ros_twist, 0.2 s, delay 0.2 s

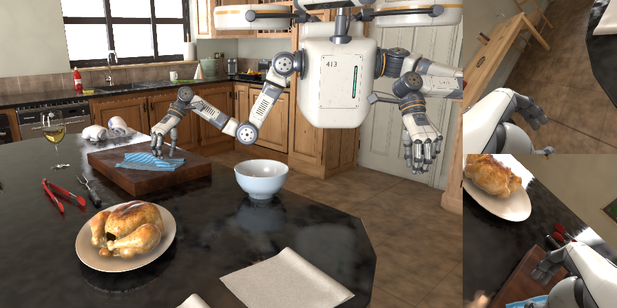R 164 -594 113, 6 -3 -100, 78 -62 6, 30, tips 15 24 125, 24 69 126, 6 70 125, -10 40 66, -22 39 60. L 422 142 172, -3 4 -100, -99 -12 2, 30, tips 15 -24 124, 24 -70 125, 6 -70 125, -10 -40 66, -21 -39 60. Camera 1382 -249 511, -95 -9 -31, -9 100 -2

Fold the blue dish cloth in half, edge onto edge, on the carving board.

right_twist: {linear: {x: 0.000, y: -0.002, z: 0.002}, angular: {x: 0.00, y: 0.00, z: -0.01}}
right_gripper: {position: 0.030}
right_thumb: {thumb_x: 0.000, thumb_y: 0.000, thumb_z: 0.000}
right_index: {index_x: 0.000, index_y: 0.000, index_z: 0.000}
right_middle: {middle_x: 0.000, middle_y: 0.000, middle_z: 0.000}
right_ring: {ring_x: 0.000, ring_y: 0.000, ring_z: 0.000}
right_little: {little_x: 0.000, little_y: 0.000, little_z: 0.000}
left_twist: {linear: {x: 0.000, y: 0.000, z: 0.000}, angular: {x: 0.00, y: 0.00, z: 0.00}}
left_gripper: {position: 0.030}
left_thumb: {thumb_x: 0.000, thumb_y: 0.000, thumb_z: 0.000}
left_index: {index_x: 0.000, index_y: 0.000, index_z: 0.000}
left_middle: {middle_x: 0.000, middle_y: 0.000, middle_z: 0.000}
left_ring: {ring_x: 0.000, ring_y: 0.000, ring_z: 0.000}
left_little: {little_x: 0.000, little_y: 0.000, little_z: 0.000}
